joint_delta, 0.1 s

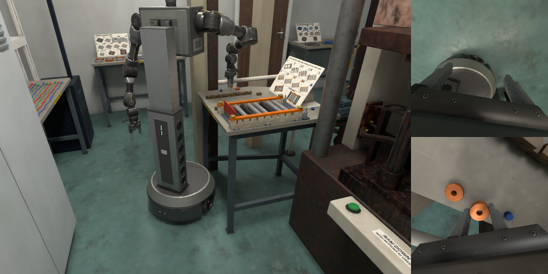R joints 73 24 -108 82 -64 -12 65, 516 -209 904, 0 0 -100, -99 14 0, 39. L joints 1 29 -122 44 15 -18 -145, -22 384 562, 0 0 -100, 98 18 0, 110. Torso joints 925. Base. Camera -1402 -974 1549, 78 41 -48, 45 -89 -2

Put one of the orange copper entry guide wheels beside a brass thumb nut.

R546524512567457516542490 L499497501494499503501500 T501 B500500500
